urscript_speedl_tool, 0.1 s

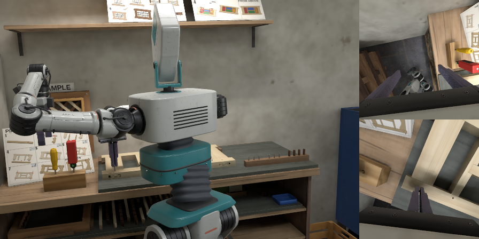R -343 533 1686, 0 100 0, 89 0 46, 5. L -540 314 1359, 0 100 0, -17 0 98, 128. Base. Camera 620, -1 19 98, 100 4 0

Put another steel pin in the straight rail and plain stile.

speedl(in_tool([-0.004, 0.009, 0.023, 0.00, 0.00, 0.00]), a=5) # right
rq_move(254) # right
speedl(in_tool([0.000, 0.000, 0.000, 0.00, 0.00, 0.00]), a=5) # left
rq_move(0) # left
set_base([0.000, 0.000, 0.00])
